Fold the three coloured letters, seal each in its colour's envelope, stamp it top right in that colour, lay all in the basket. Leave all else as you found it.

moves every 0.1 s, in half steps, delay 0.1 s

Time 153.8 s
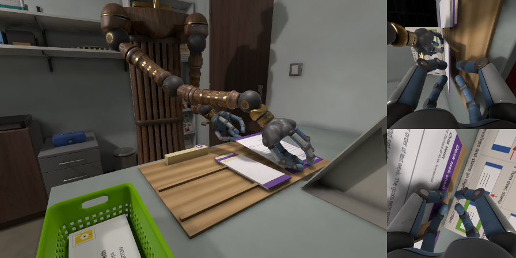C515 R596576397562571465509450414032t500474679i526500679m500526679r474500679e473513489 L553571465551531420429567480037t500529679i528500679m500472679r472500678e498551624

L500500500t500497500i497500500m500502500r502500500
L507502484t500495500i495500500m500504500r504500500
L517504470498500498500t500495500i495500500
L517504470t500495500i495500500m500505500r504500500
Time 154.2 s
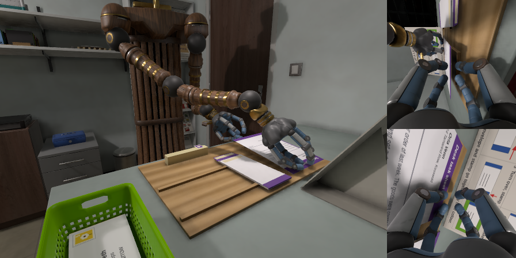C515 R596575397562571465509450414032t500475679i526500679m500526679r474500679e473513489 L554572462551530420429567480032t500525679i525500679m500474679r474500679e498552622

L512502477t500495500i495500500m500505500r504500500
L506500489t500495500i495500500m500505500r504500500
Lt500495500i494500500m500505500r505500500
Lt500495500i494500500m500505500r505500500
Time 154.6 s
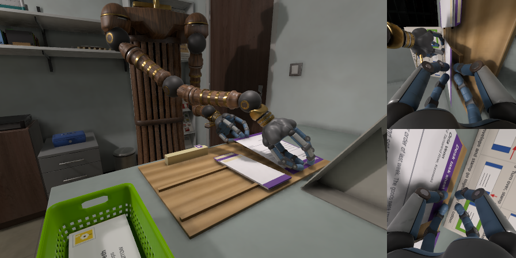C515 R596576397562571465509450414032t500475679i526500679m500526679r474500679e473513489 L557573458551530419429567479020t500519679i520500679m500480679r479500679e499554617

Lt500495500i494500500m500505500r505500500
Lt500495500i494500499m500505500r505500500
Lt500495500i494500499m500505500r505500500
Lt500495500i494500500m500506500r505500500
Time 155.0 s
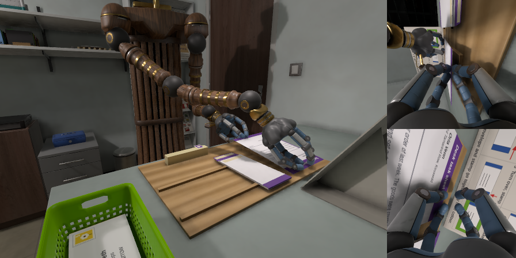C515 R596576397562571465509450414032t500475679i526500679m500526679r474500679e473513489 L557573458551530419429567480009t500513679i513500679m500485679r484500679e499554617

Lt500500499i499500500m500506500r505500500
Lt500501499m500502499r506500500
Lt500498499i497500498m500504498r503500499
Lt500489495i485500492m500513492r511499493
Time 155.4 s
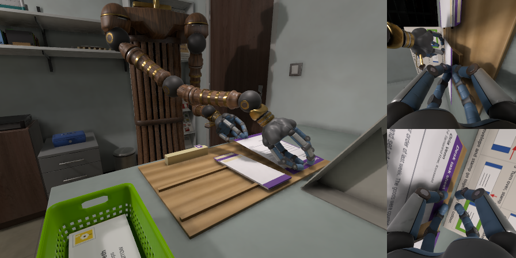C515 R596575397562571465509450414032t500475679i526500679m500526679r474500679e473513489 L557573458551530419429567480007t500514679i513500680m500488680r488501680e499554617

Lt500482491i474500484m500524485r522499485
R496492501t500497500i503500500m500503500r497500500 Lt500478486i467500478m500532478r529500478
R487472496t500491500i508500500m500508500r492500500
R478448494t500486500i514500500m500514500r487500500 Lt500480487i470500479
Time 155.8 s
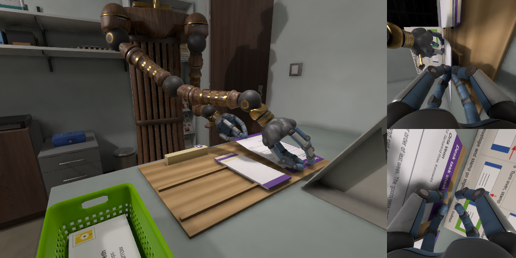C515 R595574397562571465509450414035t500473679i527500679m500527679r473500679e473513489 L557573458551530419429567480001t500510679i510500679m500489679r489500679e499554617

R469424487502500498500t500484500i516500500m500516500r484500500 Lm501529479r528500480
R458412481 L496496501498500500500
R441422470502500491500 L496490503491500496500e496500503
R428438463503502483500 L497484505486500488500
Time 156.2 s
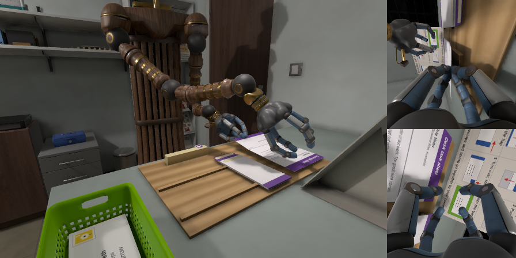C515 R588558394563569465508450414067t500456679i543500679m500543679r457500679e471518492 L557572458551528419429567478001t500510679i510500679m500489679r490500678e499554617

R417454457500502478500e460542503 L495472505481500487500
R412462454493500475500e452546505 L493458505479500488500
R410468454487500474500e444552506 L491444508482500489500
R410470454483500475500 L490434510486500490500
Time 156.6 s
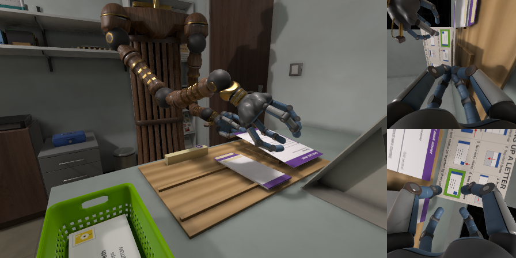C515 R570548384573557463499447415070t500455679i544500679m500544679r456500679e462528493 L556565459553512416435570469001t500510679i510500679m500489679r490500678e493553619

R412470454481502473500 L485426505491502494500
R412470454481504473500 L478426494495504497500
R412470454485504472500 L467442478498508498500
R411468452489504472500 L454458460496514499500
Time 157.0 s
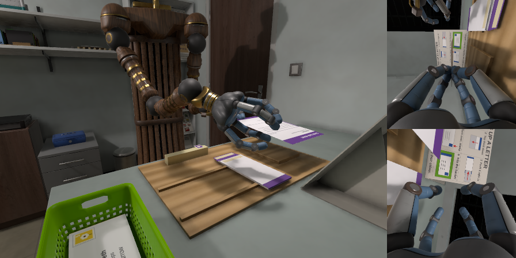C515 R552541374581537455486438423070t500455679i544500679m500544679r456500679e449538495 L553549459551506414437570467001t500510679i510500679m500489679r490500678e492552621

R409470450498504470500 L450466450495516497500
R410470452511500470500 L450470450495516497500
R408470456525496469500e484494466 L448472451498518498500
R405474459537492469500e490484457 L448472451498518498500
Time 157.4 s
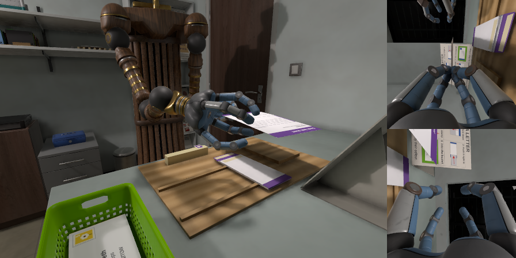C515 R533534364587521455472445421070t500455679i544500679m500544679r456500679e439542493 L542542448541503409434570472001t500510679i510500679m500489679r490500678e498555615

R402482468553486468500 L448472451496518499500
R396488477565480469500 L450472448496518499500
R394496487575476476500 L448472449498518498500
R397504493579476479500 L448472451498518498500
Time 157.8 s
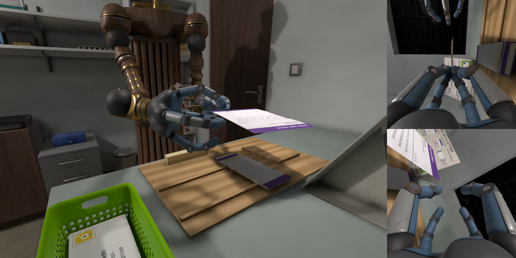C515 R511530358595515472474491404070t500455679i544500679m500544679r456500679e436538482 L530536436529500404432570480001t500510679i510500679m500489679r490500678e504557606

R398506497578476483500 L448472451498520500500
R398506501575476486500 L450470450496520501500
R399508503566480485500 L450470450496518499500i470500478m502529480r527500480
R409512503558484485500 L450474452498518498500
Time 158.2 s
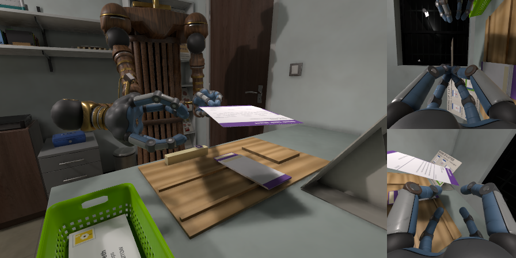C515 R489532359599510496492548413070t500455679i544500679m500544679r456500679e430531467 L518530424515498401430570488001t500510679i510500679m500489679r490500678e508560596

R458518506542490486500 L458476461498516498500
R516522507525494491500 L470482471498512498500
R547520510511496496500 L485490486
R548512507
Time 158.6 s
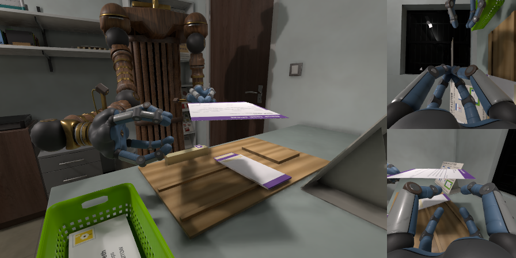C515 R483536360600500504503570429070t500455679i544500679m500544679r456500679e425527460 L509525415505496400430571494001t500510678i510500679m500489679r490499678e509561586

R529506505
hold
hold
hold
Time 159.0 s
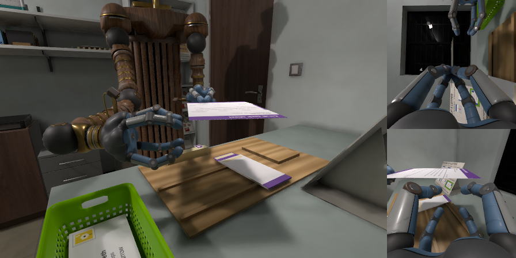C515 R489538360600500505504570429070t500455679i544500679m500544679r456500679e426526460 L509525415505496400429571494001t500510678i510500679m500489679r490499678e509561585

hold
hold
R503498504 L503498504
R505498503 L505498503
hold
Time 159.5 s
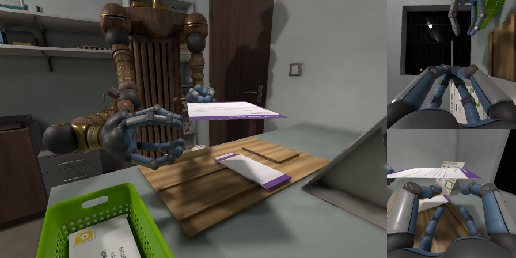C515 R489538360600500505503570429070t500455679i544500679m500544679r456500679e426527461 L510525416505496400429571494001t500510678i510500679m500489679r490499678e509561585

R501496504
hold
hold
R519498503
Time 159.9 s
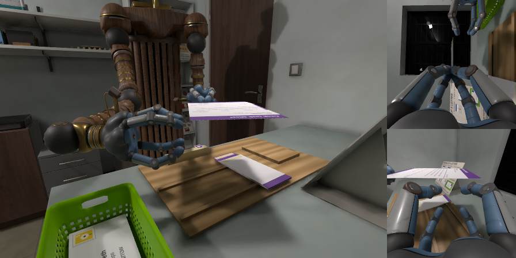C515 R489538360600500505503570429070t500455679i544500679m500544679r456500679e427527461 L510525415505496400429571494001t500510678i510500679m500489679r490499678e509561585

R540498505500498500500
R556490506
R560478507500498500500 Li469499478m503528480r527500481
R540456509
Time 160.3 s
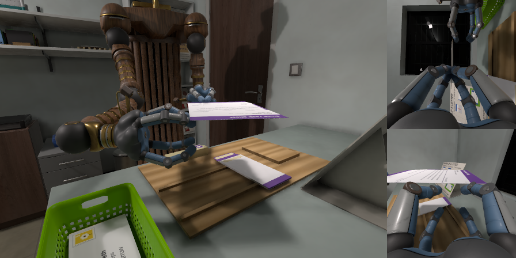C515 R499537360600500506505570429070t500455679i544500679m500544679r456500679e429525460 L510525415505496400429571494001t500510678i510500679m500489679r490499678e509561585

R512434510
R500426520e525502516
R496432531e525508524
R497452549
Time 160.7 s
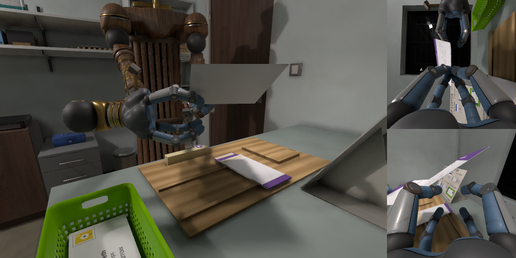C515 R502523363600500506504571429070t500455679i544500679m500544679r456500679e435525463 L510525416505496400429571494001t500510678i510499679m500489679r490499678e509561585

R496472566
R495494572
R496512574
R494522574
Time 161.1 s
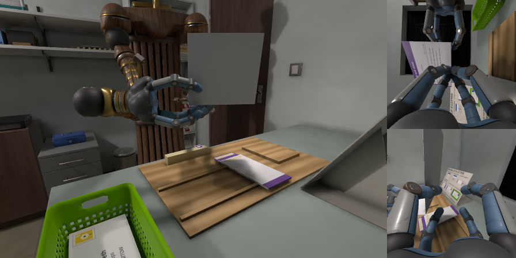C515 R501519377600501505503570429070t500455679i544500679m500544679r456500679e437533475 L510525416505496400429571494001t500510678i510499679m500489679r490499678e509561585

R493524572
R495518562
R497512547
R497506527
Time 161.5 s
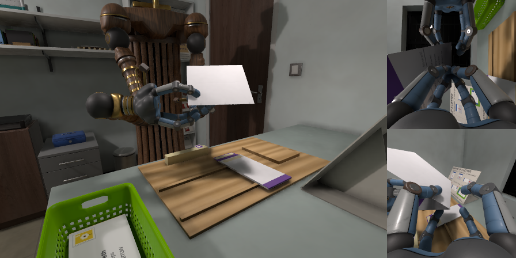C515 R500523392600500505504570429070t500455679i544500679m500544679r456500679e434543489 L510525416505496400429571494001t500510678i510499679m500489679r490499678e509561585

hold
hold
hold
hold
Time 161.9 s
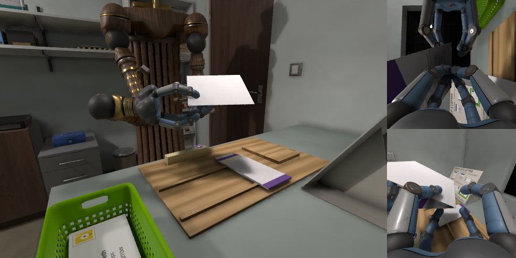C515 R500524393600500506504571429070t500455679i544500679m500544679r456500679e433545491 L510525415505496400429571494001t500510678i510499679m500489679r490499678e509561585

hold
Rt500505500i494500500m500495500r506500500
R500500502502500502500t500511500i489500500m500489500r511500500
R500500502504500501500t500512500i488500500m500489500r512500500
R500498502506500499500t500512500i487500500m500488500r512500500
R498498502506500499500t500512500i487500500m500488500r513500500
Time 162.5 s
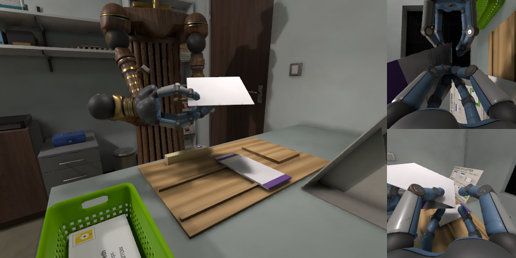C515 R500524393600500506504572431052t500465679i536500679m500536679r464500679e433544491 L510525416505496400429571494001t500510678i510499679m500489679r490499678e509561585

R498500502504500501500t500512500i487500500m500488500r513500500
R498500502504500501500t500513500i487500500m500487500r513500500
R500500502506500501500t500512499i488500499m500487499r513500499
R500500502506500501500t500506499i493500499m500494499r507500499 Lt500480487i469498478m504528481r527499481
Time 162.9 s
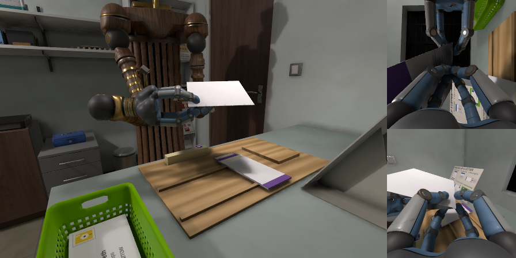C515 R500524393600500506504575434024t500479679i521500680m500523679r479500680e433544491 L510525416505496400429571494001t500510678i510499679m500489679r490499678e509561585

R498498502506500501500t500500499i495500499m500494499r501500499
R498498502t500508495i490500494m500491494r512499493
R500500502504500499500t500516491i481500487m500480487r522499486
R500500502506500499500t500521487i474500481m500475482r529499480
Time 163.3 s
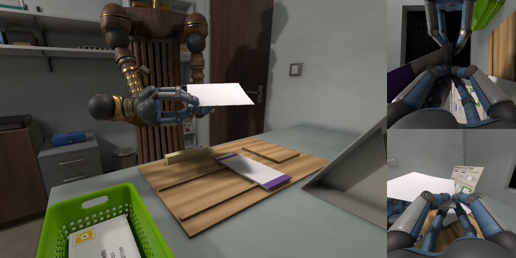C515 R500524394600500506504578437011t500483679i512500678m500514678r484501679e433544491 L510525415505496400429571494001t500509678i510499679m500489679r490499678e509561585

R498498502506500501500t500519489i477501484m501477485r526497483
R498498502504500501500i478501485
hold
R498500502502500500500r525496484
